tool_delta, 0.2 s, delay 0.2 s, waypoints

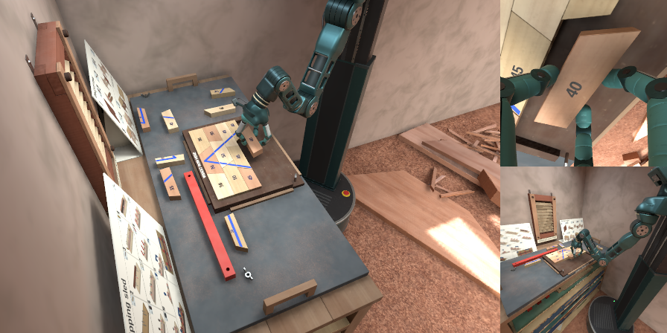R 20 781 889, -3 100 1, 93 2 38, 47, tips 0 -37 153, 25 15 151, -25 15 151. Base. Camera 872, 0 72 69, 100 -1 0

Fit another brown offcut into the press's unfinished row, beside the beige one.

R499500501500499500486t500512496i494494498m506495498 B500500500
